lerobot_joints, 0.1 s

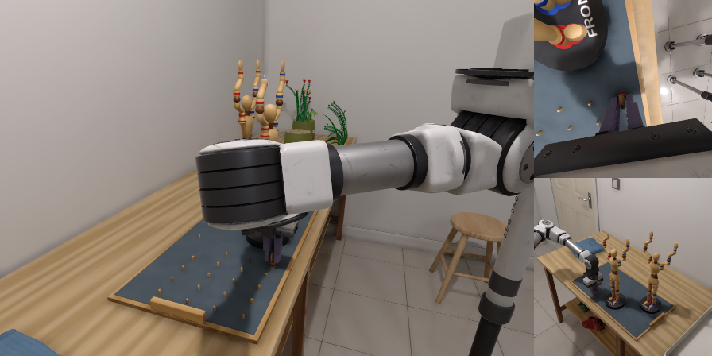R joints -43 90 108 125 100 75 7, 599 -123 42, -1 -1 -100, -100 0 1, 13. Torso joints 672. Base. Camera 395 523 486, 30 -89 -34, -94 -33 1
{"j1.pos": -43.0, "j2.pos": 89.9, "j3.pos": 107.8, "j4.pos": 125.0, "j5.pos": 99.9, "j6.pos": 74.8, "j7.pos": 6.7, "grip.pos": 12, "t1.pos": 672.0, "forward.pos": 0.0, "left.pos": 0.0, "turn_left.pos": 0.0}

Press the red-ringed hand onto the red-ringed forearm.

{"j1.pos": -43.0, "j2.pos": 89.9, "j3.pos": 107.8, "j4.pos": 125.0, "j5.pos": 99.9, "j6.pos": 74.8, "j7.pos": 6.7, "grip.pos": 0, "t1.pos": 672.0, "forward.pos": 0.0, "left.pos": 0.0, "turn_left.pos": 0.0}
